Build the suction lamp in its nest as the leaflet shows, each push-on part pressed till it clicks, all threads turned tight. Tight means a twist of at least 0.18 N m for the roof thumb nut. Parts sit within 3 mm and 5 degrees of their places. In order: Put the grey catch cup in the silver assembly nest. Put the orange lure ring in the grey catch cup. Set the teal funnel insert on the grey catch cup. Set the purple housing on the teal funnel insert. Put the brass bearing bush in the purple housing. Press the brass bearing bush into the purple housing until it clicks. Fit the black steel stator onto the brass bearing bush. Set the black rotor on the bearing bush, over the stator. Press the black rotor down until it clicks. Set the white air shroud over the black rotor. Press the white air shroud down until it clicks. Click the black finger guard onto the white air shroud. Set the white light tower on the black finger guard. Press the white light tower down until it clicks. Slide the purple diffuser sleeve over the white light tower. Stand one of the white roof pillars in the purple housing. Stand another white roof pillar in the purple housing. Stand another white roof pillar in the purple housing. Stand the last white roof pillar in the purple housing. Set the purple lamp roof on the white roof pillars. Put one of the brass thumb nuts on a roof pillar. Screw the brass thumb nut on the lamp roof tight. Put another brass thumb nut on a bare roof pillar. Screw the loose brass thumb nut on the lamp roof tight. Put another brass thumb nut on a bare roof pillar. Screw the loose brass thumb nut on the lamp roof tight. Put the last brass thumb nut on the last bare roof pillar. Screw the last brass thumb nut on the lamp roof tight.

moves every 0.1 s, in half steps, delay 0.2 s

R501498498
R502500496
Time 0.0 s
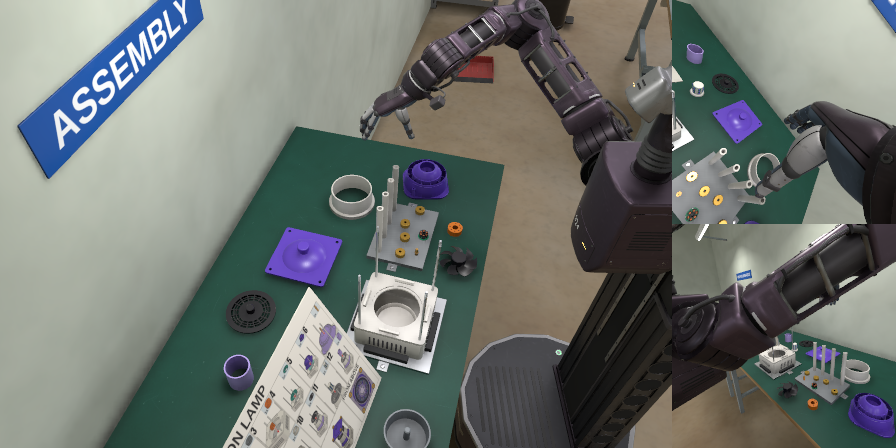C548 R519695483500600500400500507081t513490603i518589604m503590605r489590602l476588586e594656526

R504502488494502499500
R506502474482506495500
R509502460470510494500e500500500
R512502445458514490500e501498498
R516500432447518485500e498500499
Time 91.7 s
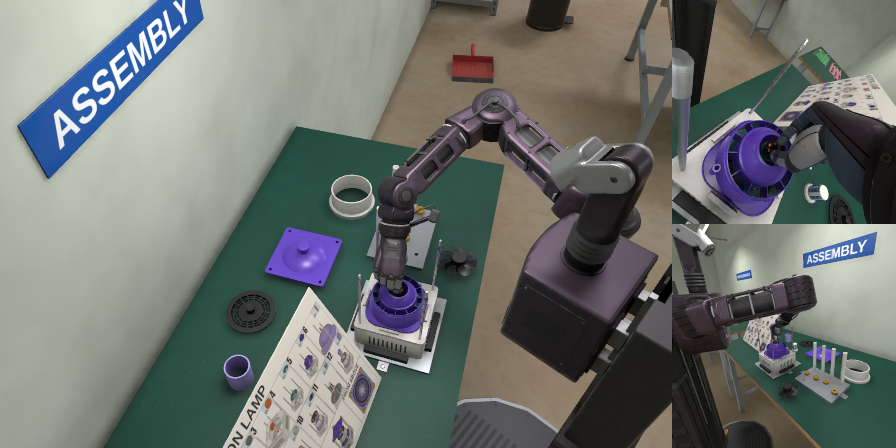C548 R520743419504600498478499402003t513528604i513549605m506537557r492534551l482534546e573681479

R501512498
R499516497
R499516497
R501522498
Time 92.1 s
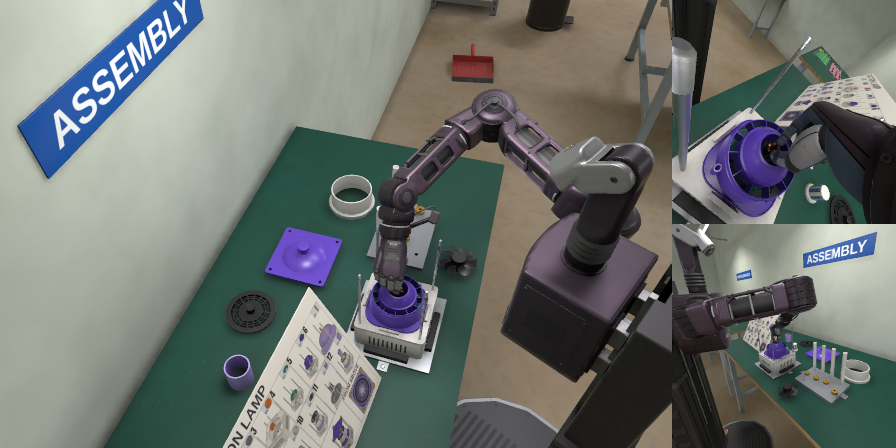C548 R521745419504600498478499402002t513528604i513549605m506537557r492534551l482534546e573682479

R501528498e493506496
R501528498e493506496
Rt500505499i500497499e497514501
Ri500496499m500500499r499501499l500500499
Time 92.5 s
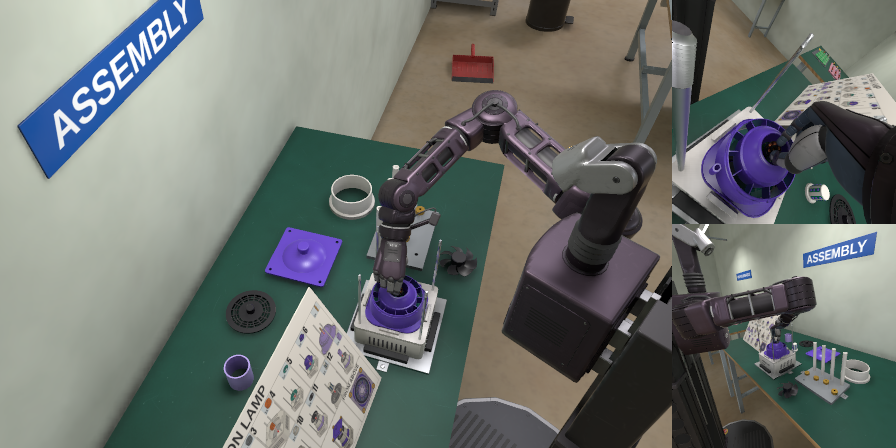C548 R520745418503600498478499403003t513527604i513548604m506537557r492534551l482534546e572682479

Ri501496499
hold
R500518500m500500499r500500499
R500510500t500506499
R501502498t500504500i500498500m500500501r500500501l500500501
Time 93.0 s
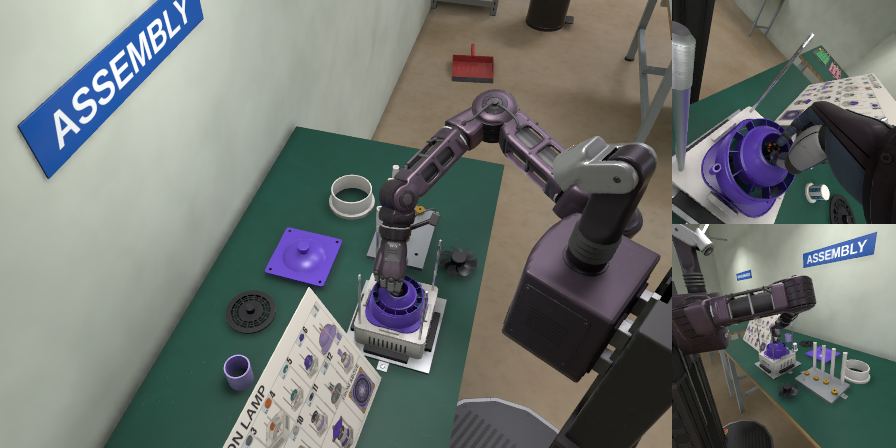C548 R520745418503600498477499403003t513527603i514548604m506537556r491535550l482534545e572681479

R501496498t499500501i499502501m500500502r500498503l500500502
R501496498t500498501i499505501m500500506r500499506l500499503
Rt500497500l500500502
Rm500500504
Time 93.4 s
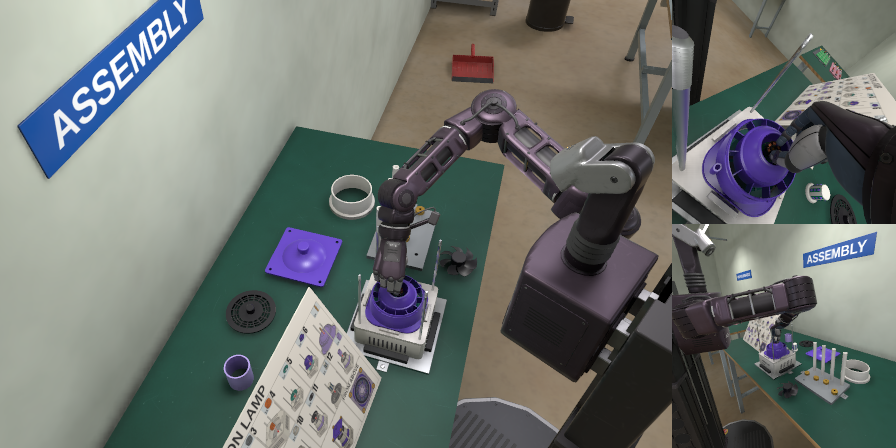C548 R520745419504600498478499402003t513528604i513549605m506537557r491535551l482534546e573681479

Rt500499500l500500501
Ri500501500l500500501
hold
R499498497l501500501
R499492497
R499488497
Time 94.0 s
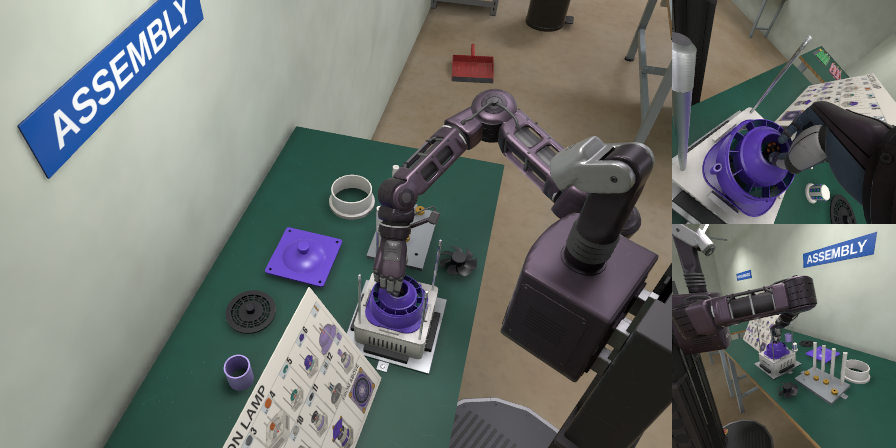C548 R520744419504600498478499402008t513525604i513553605m506537562r491534555l481533549e573681479

R501490498
hold
hold
hold
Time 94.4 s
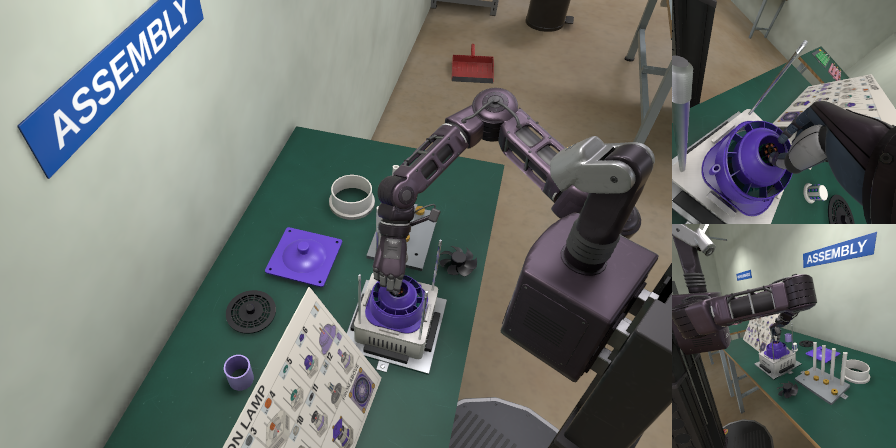C548 R520743419504600498478499402008t513525604i513554605m506537562r492534556l482533549e573681479

Rt500499500i500502500m499500501
Rt500492502i500511502m499501510
Rt500479502i501522502m498509527
Rt500470499i503529499m498532538
Rt500473497i506524497m500549531
R500500496i506514497m502538515
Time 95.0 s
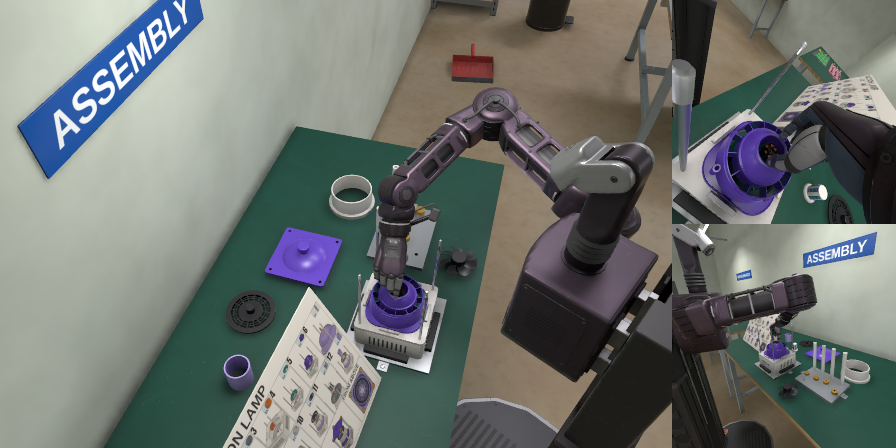C548 R521743419504600498478499402022t513516606i513565608m505537575r492534556l482533549e573680479

Rm502525502
R499500497
hold
R499490497t500511501i500488501m500488500
